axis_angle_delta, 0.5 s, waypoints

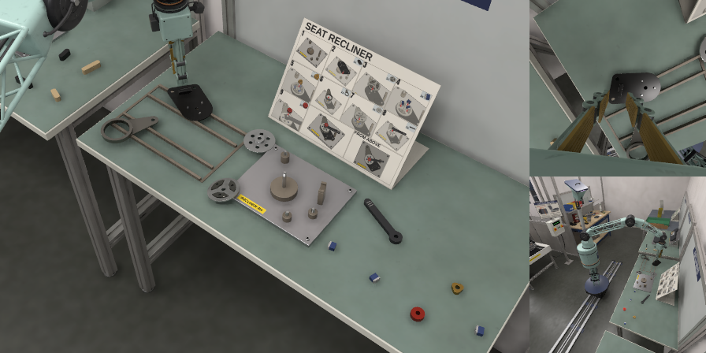R 1056 -244 974, 2 1 -100, -90 -44 -2, 44. Base. Camera -339 -709 2242, 63 10 -77, 16 -99 0

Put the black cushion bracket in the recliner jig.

position: -0.3 -1.0 -5.1; rotation: -0.94 -0.31 -0.14 2.5
base: 0.0 0.0 0.0
